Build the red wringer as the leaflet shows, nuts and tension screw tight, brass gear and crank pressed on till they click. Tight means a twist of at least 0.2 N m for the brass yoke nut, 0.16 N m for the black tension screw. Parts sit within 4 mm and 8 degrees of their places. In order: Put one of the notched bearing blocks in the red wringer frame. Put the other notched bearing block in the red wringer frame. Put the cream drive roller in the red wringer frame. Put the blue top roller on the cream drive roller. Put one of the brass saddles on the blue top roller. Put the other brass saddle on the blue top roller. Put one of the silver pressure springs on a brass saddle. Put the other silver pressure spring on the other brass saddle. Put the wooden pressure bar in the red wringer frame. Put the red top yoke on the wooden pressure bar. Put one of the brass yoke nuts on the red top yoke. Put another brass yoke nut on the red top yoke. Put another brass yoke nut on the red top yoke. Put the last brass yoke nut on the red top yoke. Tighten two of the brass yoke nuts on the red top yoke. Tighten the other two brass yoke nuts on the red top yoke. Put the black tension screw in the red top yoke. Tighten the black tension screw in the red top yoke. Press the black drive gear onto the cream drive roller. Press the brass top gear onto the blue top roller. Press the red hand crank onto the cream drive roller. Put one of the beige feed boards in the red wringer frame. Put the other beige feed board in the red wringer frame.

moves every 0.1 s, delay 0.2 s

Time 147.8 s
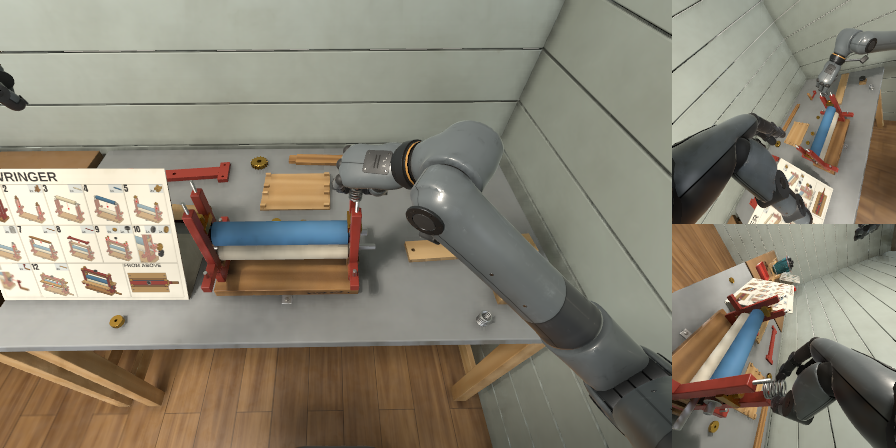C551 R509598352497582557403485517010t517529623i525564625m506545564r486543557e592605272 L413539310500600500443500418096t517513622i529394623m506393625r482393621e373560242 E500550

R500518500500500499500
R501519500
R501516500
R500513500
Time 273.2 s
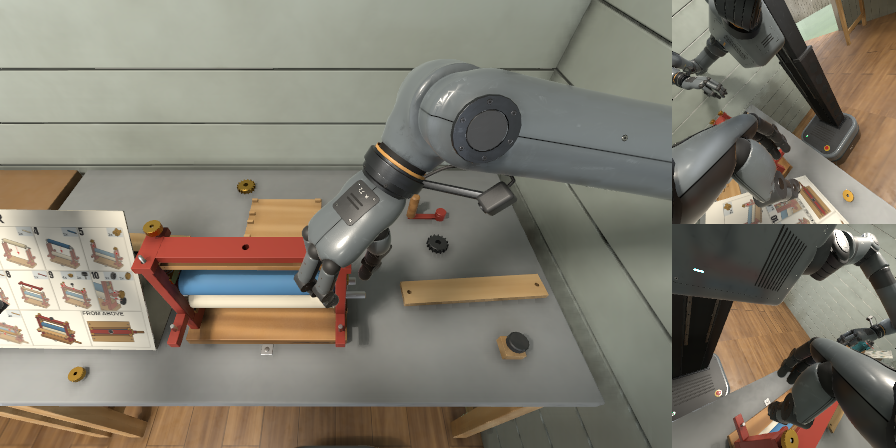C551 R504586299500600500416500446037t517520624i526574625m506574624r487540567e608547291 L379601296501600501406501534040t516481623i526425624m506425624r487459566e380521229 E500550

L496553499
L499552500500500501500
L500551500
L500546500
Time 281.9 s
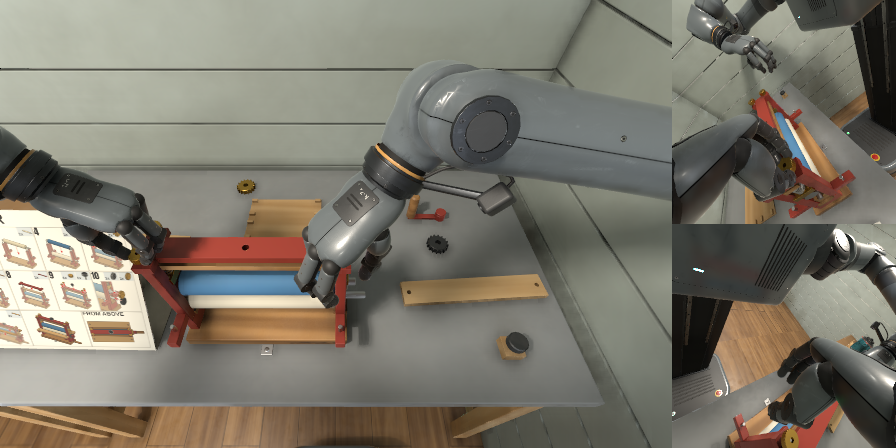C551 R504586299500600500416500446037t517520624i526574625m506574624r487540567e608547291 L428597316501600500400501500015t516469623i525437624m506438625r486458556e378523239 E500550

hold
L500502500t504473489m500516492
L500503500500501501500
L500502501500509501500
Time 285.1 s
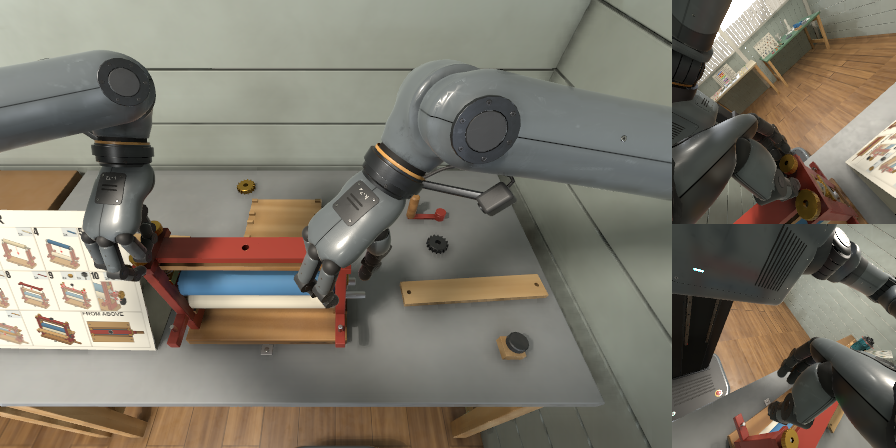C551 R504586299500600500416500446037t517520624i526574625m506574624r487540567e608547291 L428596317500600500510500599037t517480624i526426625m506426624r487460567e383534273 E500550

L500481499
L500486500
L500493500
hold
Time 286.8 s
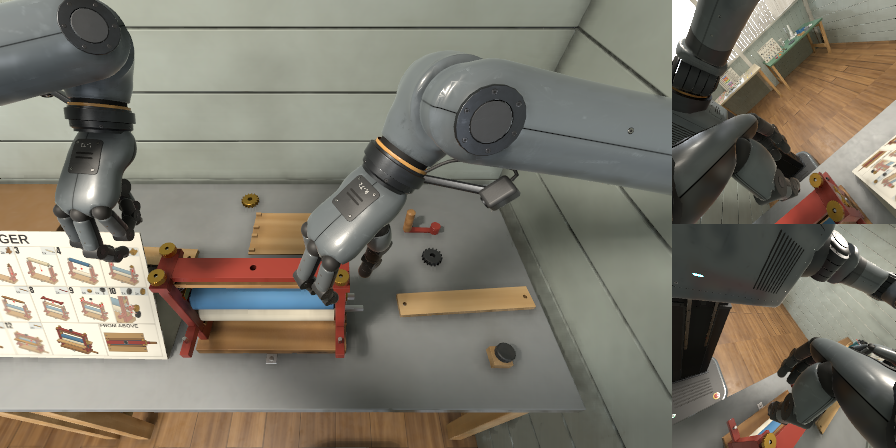C551 R504584299500600500416500446037t517520624i526574625m506574624r487540567e608548291 L428585317500600500510500599037t517480624i526426625m506426624r487460567e383532272 E500550

R500480500e500481500 L500481500e500480500
R500480500e500480500 L500480500e500480499
R500483500e500483500 L500483500e500483500
R500484500e500483500 L500484500e499484500
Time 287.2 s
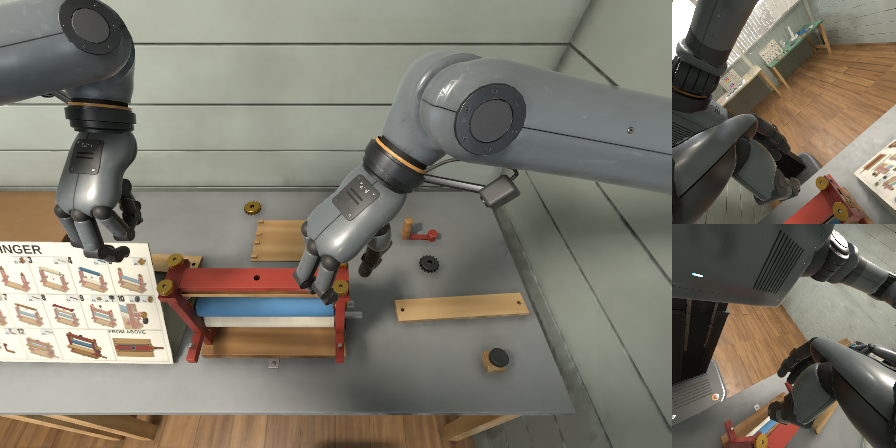C551 R504584299500600500416500446037t517520624i526574625m506574624r487540567e608546292 L428585317500600500510500599037t517480624i526426625m506426624r487460567e383531272 E500550

R500480499e500480500 L500480500e499480500
R500479499e500478499 L500478499e500478499
R501482500e500481500 L500481499e500481499
R501483500e500484500 L500484500e500484500
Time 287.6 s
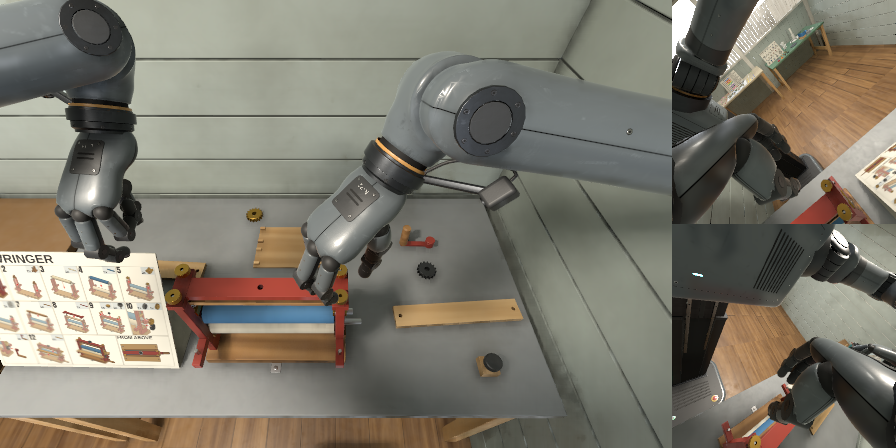C551 R504585298500600500416500446037t517520624i526574625m506574624r487540567e608546291 L428585317500600500510500599037t517480624i526426625m506426624r487460567e383531272 E500550

R500485500e500484500 L500485500e500484500
R500489500e500486500 L500489500e499485500
Re500492500 Le499491500
hold
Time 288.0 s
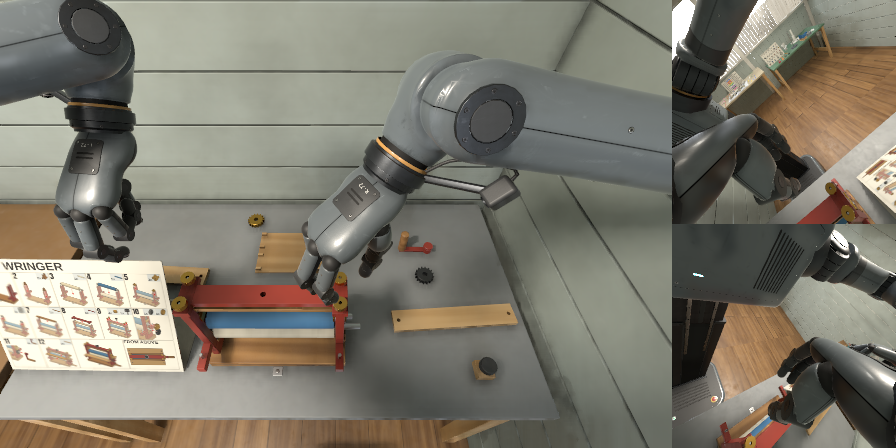C551 R504585299500600500416500446037t517520624i526574625m506574624r487540567e608547291 L428586317500600500510500599037t517480624i526426625m506426624r487460567e383532272 E500550

hold
hold
R500499500
hold
B493500500
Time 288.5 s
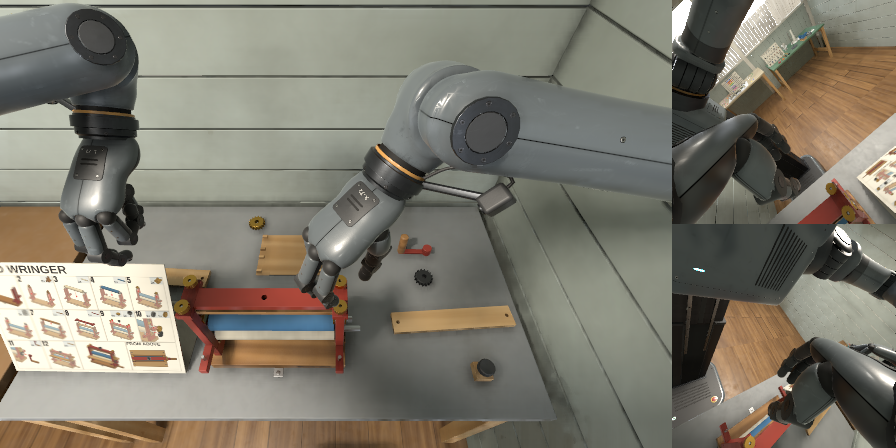C551 R504587299500600500416500446037t517520624i526574625m506574624r487540567e608547291 L428587317500600500510500599037t517480624i526426625m506426624r487460567e383532272 E500550

B482500500
B477500500
B484500500
hold
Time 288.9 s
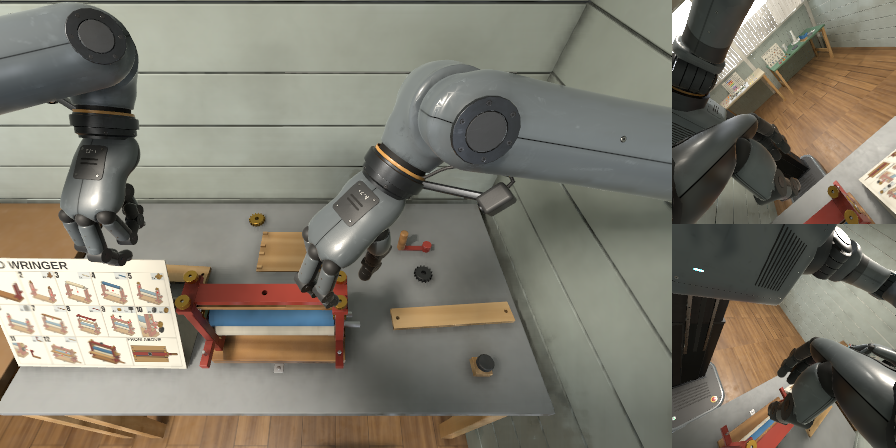C551 R504587298500600499416500446037t517520624i526574625m506574624r487540567e608547290 L428588316500600499510501599037t517480624i526426625m506426624r487460567e383532271 E500550

hold
hold
hold
hold
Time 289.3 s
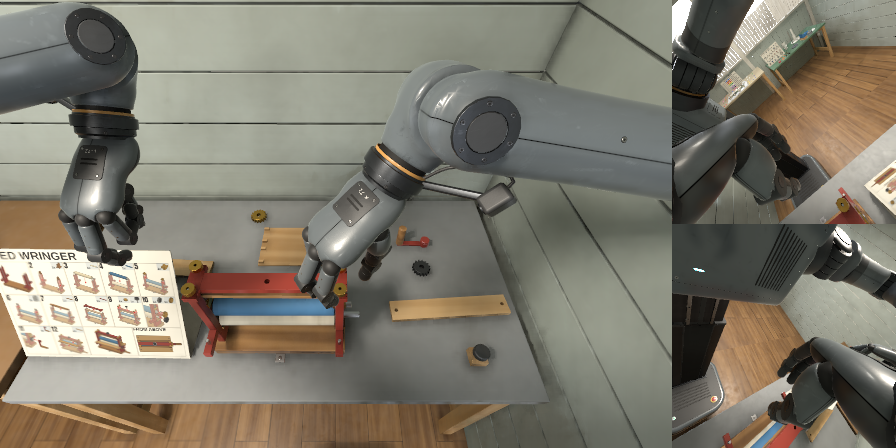C551 R504587298500600500416500447037t517520624i526574625m506574624r487540567e608547291 L428587317500600500510500599037t517480624i526426625m506426624r487460567e383532272 E500550

hold
hold
hold
hold
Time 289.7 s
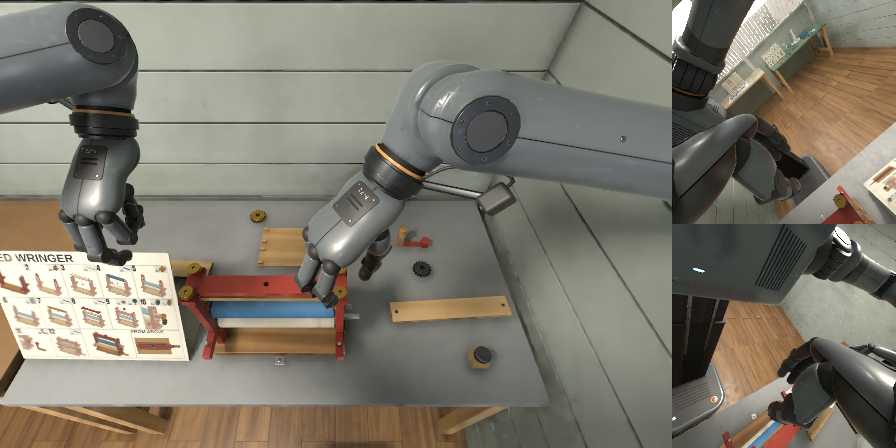C550 R504586299500600500416500446037t517520624i526574625m506574624r487540567e608547293 L428587317500600500510500599037t517480624i526426625m506426624r487460567e383532273 E500550

R500502505m500499501 L500502504i500501500m500501500
R500506506 L500507504500498500500
R500510507500501500500 L500512504500495500500
R500516511500503500500 L500519507500492500500
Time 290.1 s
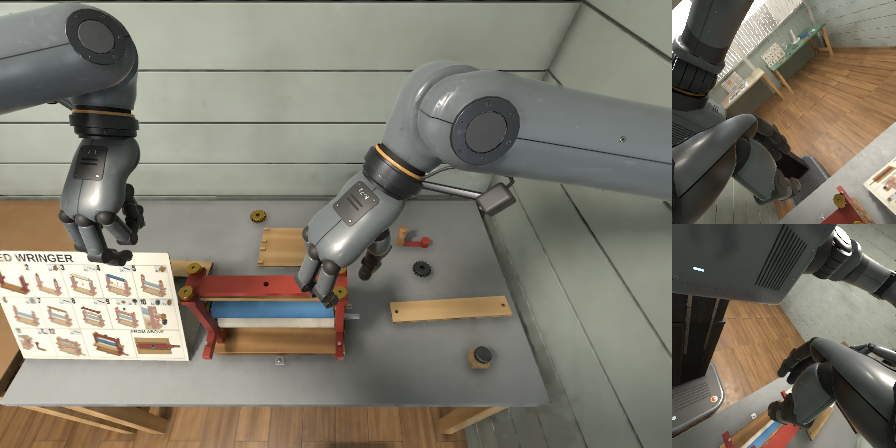C551 R504588299500600500416500447037t517520624i526574625m506573625r487540567e608548291 L428589317500600500509500600037t517480624i526427625m506427624r487460567e383532272 E500550

R500523518500503500500 L500527512500489500500
R500529525500504500500 L500535517500486500500
R500534530501504500500 L499540520500485500500
R500537530501504500500 L499542521501484500500
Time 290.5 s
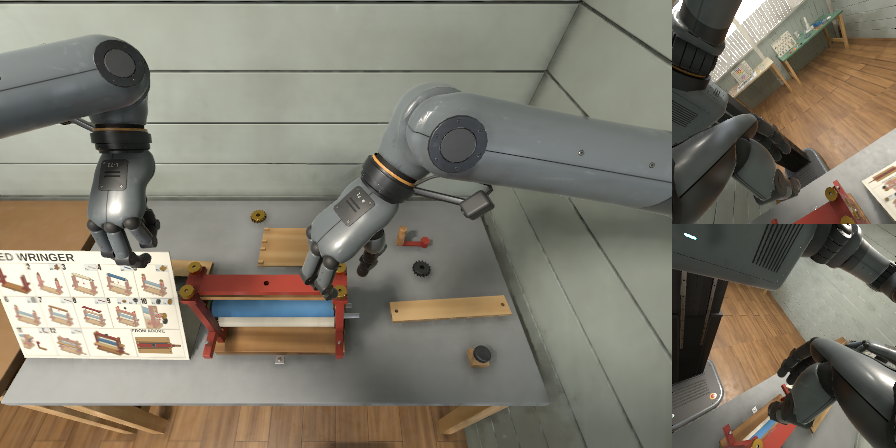C550 R504597308500600499413500451036t517520624i526574625m506573625r487540567e607553293 L428600323500600499492501600037t517480624i526427625m506427624r487460567e384537277 E500550

R500537530500505500500e492514505 L500543520501483500500e506516511
R500537529500505500500 L500542518501484500500e507516512
R500536529501505500500 L500539518501485500500e507518511
R500535529501505500500 L500534516501486499500e506516508
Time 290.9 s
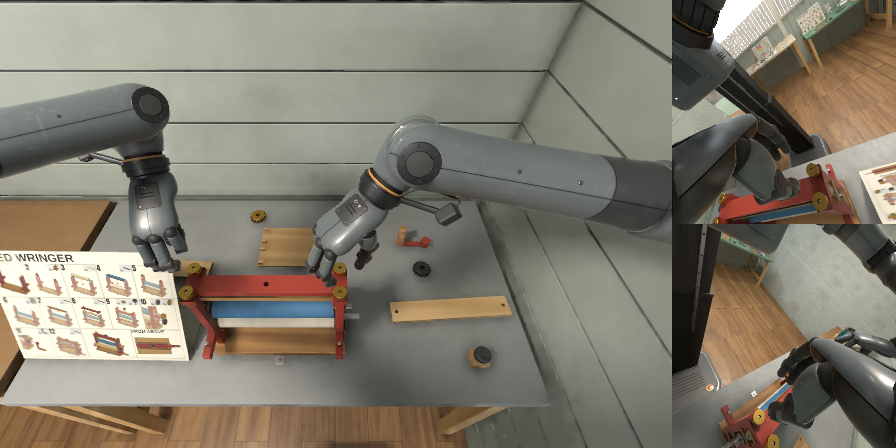C551 R504613321500600499410499457036t517520624i526574625m506573625r487540567e603560295 L428619331499600499468501595037t517480624i526427625m506427624r487460567e387545282 E500550

R500533528501505500500 L499528513501489500500
R500529524501504500500 L499520509501492500500
R500524519501503500500 L500513506501494500500
R500516513501502500500 L501506503
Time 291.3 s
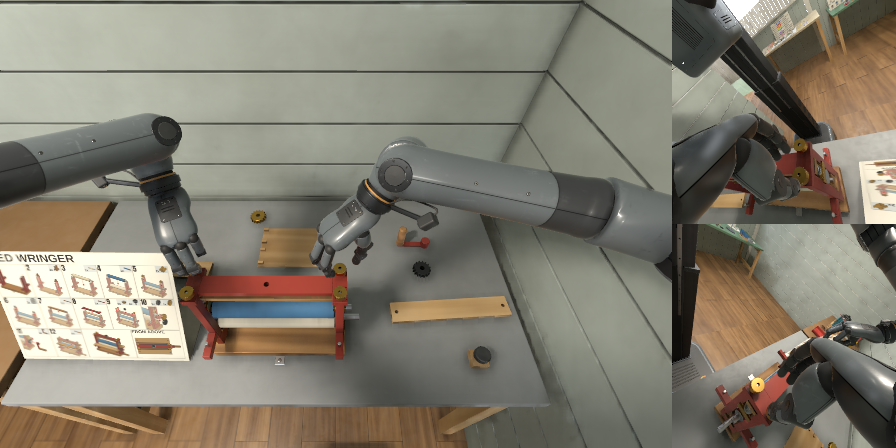C551 R504627332500600499407500463036t517520624i526574625m506573625r487540567e599565296 L428632336500600499453501588037t517480624i526427625m506427624r487460567e389551285 E500550

R500511508 L500502500
R500506504500501500500
R500502501500501500500
hold
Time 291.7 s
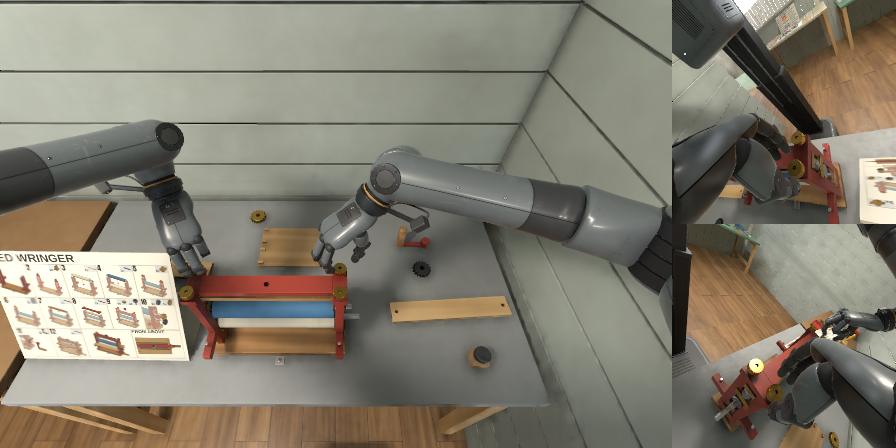C551 R504634338500600499406500465036t517520624i526574625m506573625r487540567e595570298 L428634338500600500450500586037t517480624i526427625m506427624r487460567e390553286 E500550

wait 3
L501499499
hold
L500499500
hold
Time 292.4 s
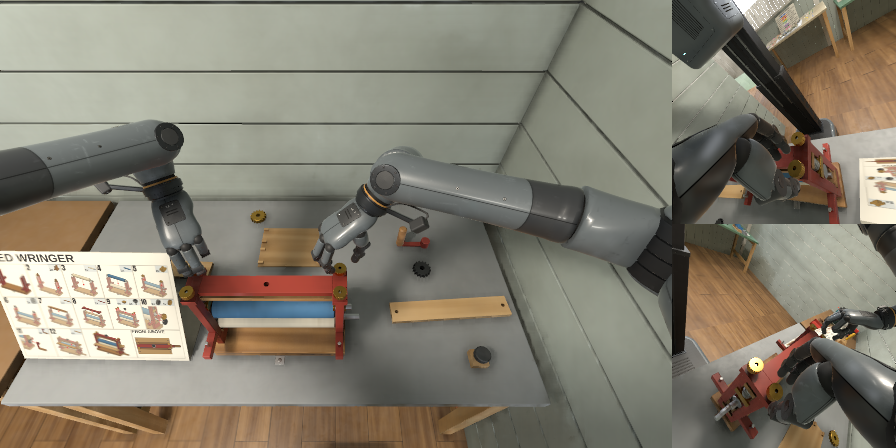C551 R504634338500600499406500466036t517520624i526574625m506573625r487540567e595570298 L428634338500600500450500587037t517480624i526427625m506427624r487460567e390553286 E500550

hold
R499500500500491500500i500499500 L500500499500489500500t500499499
R498500499500480500500 L500501498500476499500
R497500499500469500500 L498501498500464499500t500499500
R497500499500460500500t500501500 L498501497500454499500e481486472
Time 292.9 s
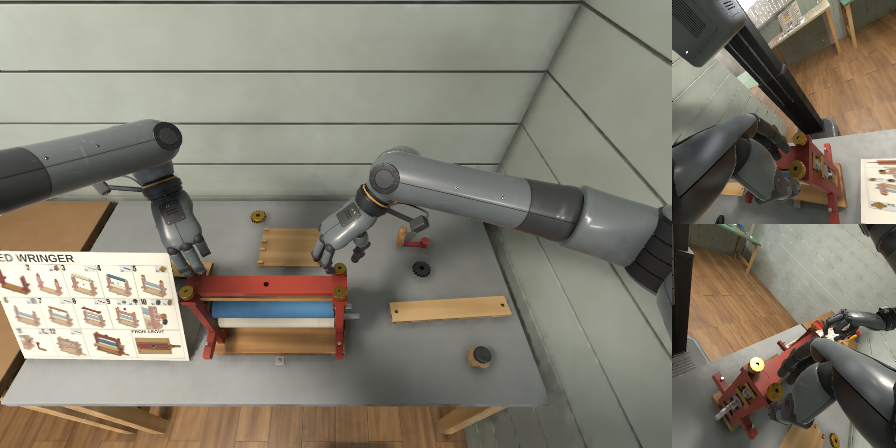C551 R503635337500600500410500457036t517520624i526573625m506573625r487540567e592571300 L428634337499600500440500580036t517479624i526427625m506427624r487460567e387553283 E500550

R497500499500456500500 L498500497500450499500
R498501499500456500500 L499500498500449499500
R499501499500456499500e459494515 L501500497500449499500
R499501499500458499500 L501500497501451500500
